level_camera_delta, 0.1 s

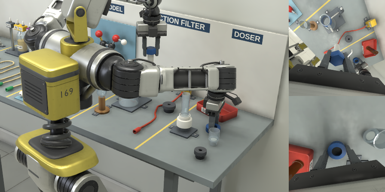R 290 861 1540, 0 100 0, -39 0 -92, 55. L 40 611 1664, 1 100 0, 99 -1 15, 36. Base. Camera 884, 1 43 90, 100 -3 0

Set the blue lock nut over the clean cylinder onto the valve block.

R500477500500488500488 L500500500500500500464
